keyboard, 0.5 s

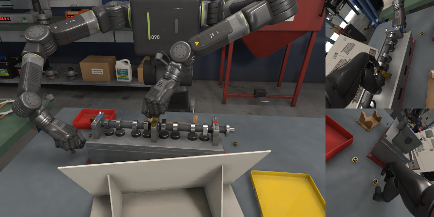R -353 562 679, 1 100 0, 99 -1 -13, 23, tips 16 21 106, 17 73 108, 7 43 74, -10 40 66, -22 39 59. L -31 422 669, 0 100 0, 77 0 64, 2, tips 17 -34 106, 19 -58 108, 7 -44 63, -10 -42 57, -22 -42 51. Base. Camera 582, -1 50 86, 100 2 0

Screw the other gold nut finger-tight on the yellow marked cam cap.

L> a1 e21 x2 middle 0 -1 -1 ring 0 -1 -1
